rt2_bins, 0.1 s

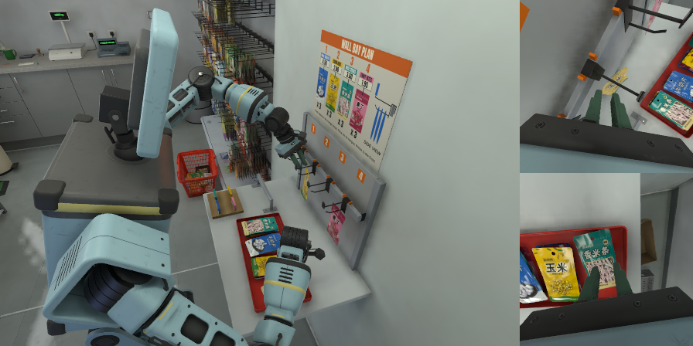R 443 -169 865, 0 0 -100, 8 -100 0, 25. L 622 178 1058, 43 -26 -87, -89 -28 -36, 17. Base. Camera 207 -622 1674, 24 77 -59, 96 -29 0

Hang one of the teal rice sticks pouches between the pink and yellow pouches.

0 128 127 123 128 128 128 198 128 128 128 128 128 128 215 128 128 128
